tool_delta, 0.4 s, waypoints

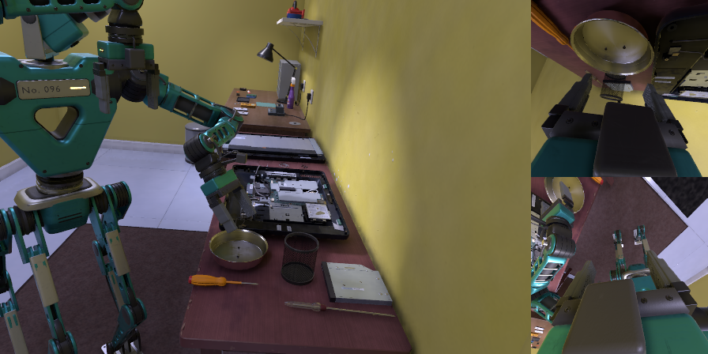R -273 166 743, 0 100 0, -71 0 -71, 94. L -27 447 789, 57 77 -30, 42 4 91, 94. Camera 549, 3 38 92, 100 -8 0

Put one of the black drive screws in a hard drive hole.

R500500500 L502487500504497510500
